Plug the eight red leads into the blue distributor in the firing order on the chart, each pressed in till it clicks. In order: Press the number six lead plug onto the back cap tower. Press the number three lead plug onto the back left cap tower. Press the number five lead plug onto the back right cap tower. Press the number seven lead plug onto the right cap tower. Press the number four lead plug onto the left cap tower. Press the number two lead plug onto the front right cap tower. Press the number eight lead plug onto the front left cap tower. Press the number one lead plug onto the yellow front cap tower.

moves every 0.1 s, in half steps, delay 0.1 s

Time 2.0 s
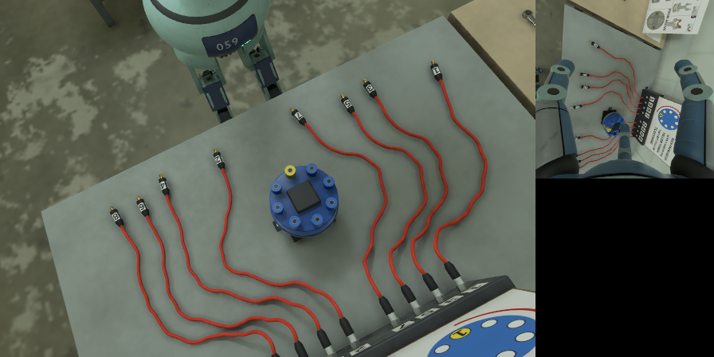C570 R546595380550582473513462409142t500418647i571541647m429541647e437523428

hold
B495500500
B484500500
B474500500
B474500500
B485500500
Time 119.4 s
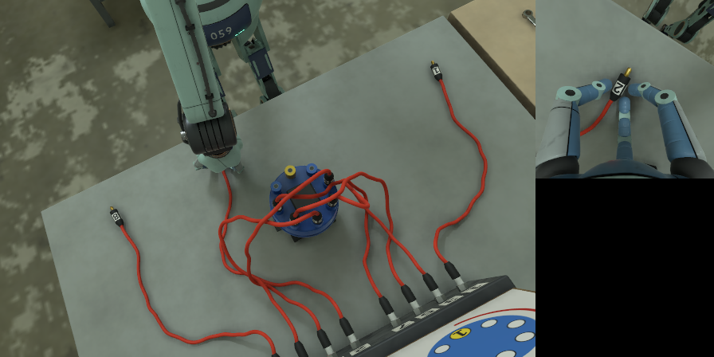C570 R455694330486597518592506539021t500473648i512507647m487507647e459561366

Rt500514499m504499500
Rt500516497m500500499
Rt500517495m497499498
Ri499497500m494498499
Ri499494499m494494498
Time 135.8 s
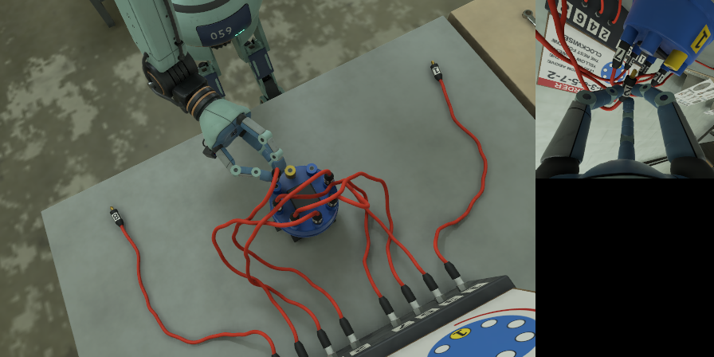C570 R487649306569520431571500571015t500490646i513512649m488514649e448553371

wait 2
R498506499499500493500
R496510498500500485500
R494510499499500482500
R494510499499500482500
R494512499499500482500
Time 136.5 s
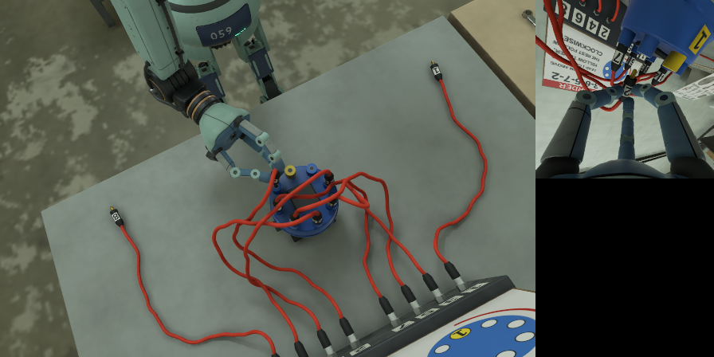C570 R486650306571514431570494571015t500490646i513512649m488514649e447558367

R496512500498500484500
R497514501498500490500
R498518499
R500516500
R500512500
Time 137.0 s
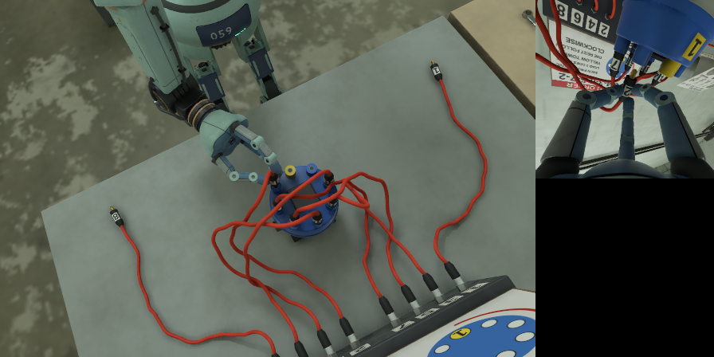C570 R485654306572505431569487571015t500490646i513512649m488514649e446566362

R500512500
R500512500
hold
hold
hold
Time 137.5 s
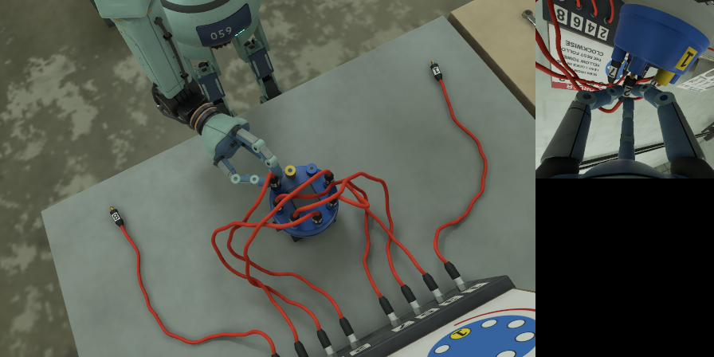C570 R486657306572505431569487571015t500490646i512512649m488514649e446568360

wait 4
R500508500
R501514498
R501516498
R500518500
R502522501
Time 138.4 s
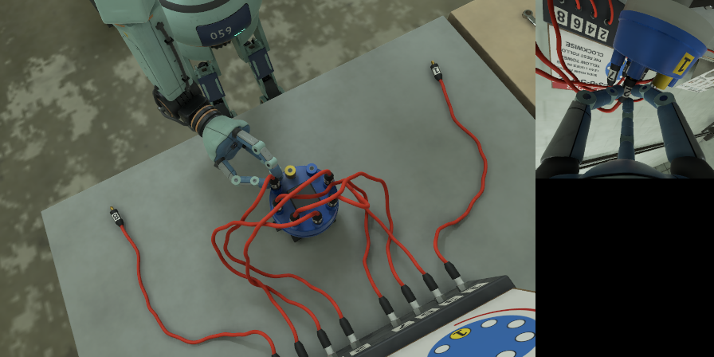C570 R485658305572505431569487571015t500490646i511512649m487514650e446570359

R502522501
R502518501
hold
R502510501
R502504501
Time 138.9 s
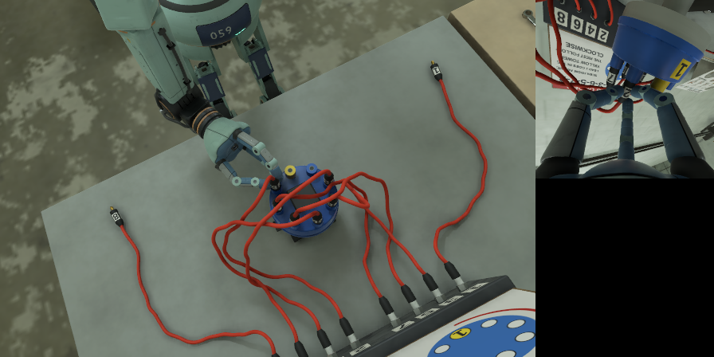C570 R485660305572504431569487571015t500490646i510513649m486514650e446572358

R504502502
R503500503
R503500503
Rt500508499
Rt500512498
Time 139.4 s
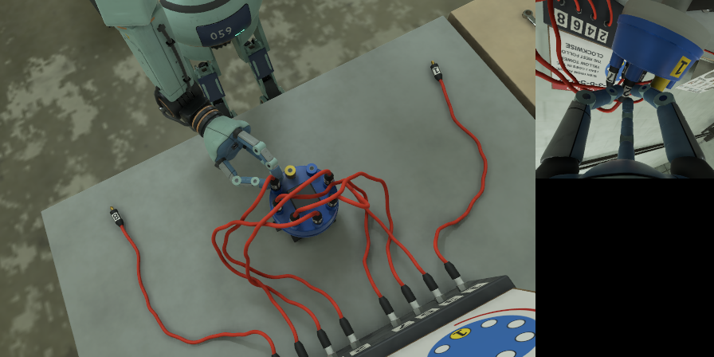C570 R486659306572505430570487571014t500489646i511512649m487513649e446570359

Rt500513497
Rt500519493i494486494m508484493
Rt500506496i504499498m497498498
Rt500492498i509500499m492497499
R503502497i511498499m488496499
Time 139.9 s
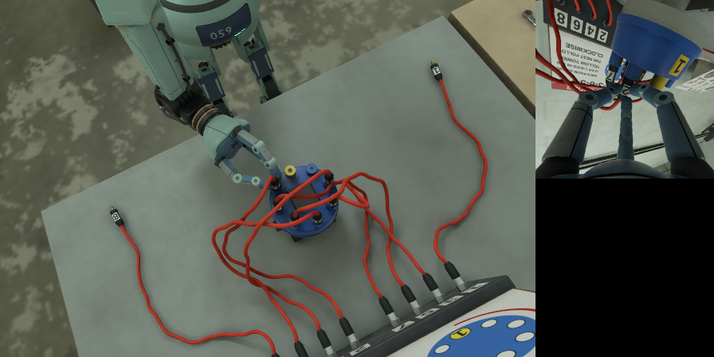C570 R485659306572505430570487571015t500487649i512510648m487511648e446570359

Rt500492497i511496498m490493498
Rt500491498i504495498m495492498
Rt500485500i497495498m502493498
Rt500482502i491496500m509494499
Rt500487502i491500501m509500501
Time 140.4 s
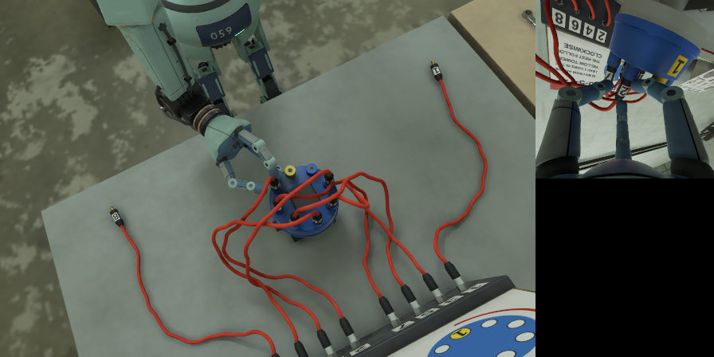C570 R486659306572505431569487571032t500469647i520507646m480506646e446570359

Ri489503501m512504501
Ri488503500m514506500
Ri489501498m517505496
Ri494498497m513500494
Ri501495497m502496497
